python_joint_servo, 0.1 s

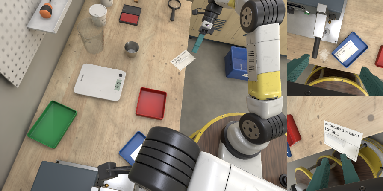R joints 60 41 -18 80 29 96 -71, 324 -557 62, 16 70 -69, -16 -67 -72, 26. L joints -17 8 -2 86 -9 88 16, 509 101 342, 0 0 -100, 0 -100 0, 110. Camera 557 133 863, -2 -42 -91, -98 -17 10
right.servo_j([1.043, 0.711, -0.314, 1.389, 0.501, 1.674, -1.236])
right.gripper.move(0.026)
left.servo_j([-0.293, 0.137, -0.028, 1.507, -0.150, 1.539, 0.272])
left.gripper.move(0.110)

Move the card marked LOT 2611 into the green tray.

right.servo_j([1.109, 0.738, -0.307, 1.390, 0.596, 1.712, -1.201])
